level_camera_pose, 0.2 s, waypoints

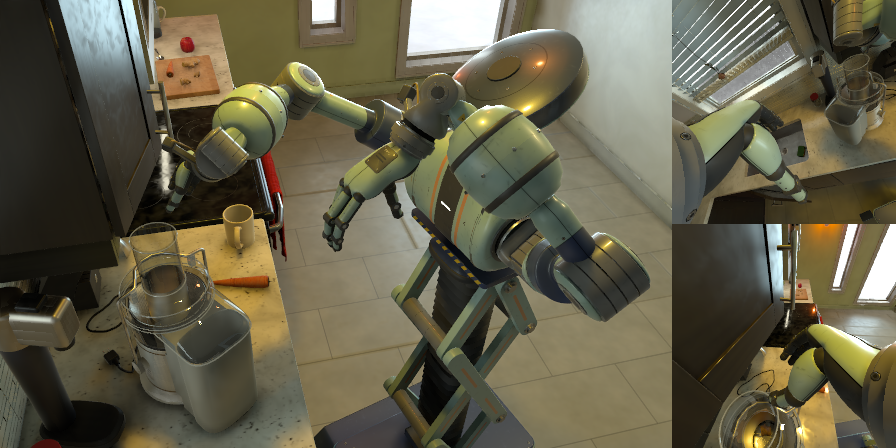R -303 698 913, -55 83 -8, -7 5 100, 54, tips 15 13 124, 21 81 126, 4 82 126, -12 82 122. L 49 577 692, 0 100 0, 89 0 46, 96, tips 15 12 123, 21 -106 124, 4 -106 125, -13 -107 122. Camera 2025, 1 64 77, 100 -1 0
R424674478445583492493505600054t500500500i500500500m500500500r500500500 L512644423500600500589500546096t500500500i500500500m500500500r500500500

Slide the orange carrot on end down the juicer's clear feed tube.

R429684498454589493497506600056t500499500i500501500m500501500r500501500
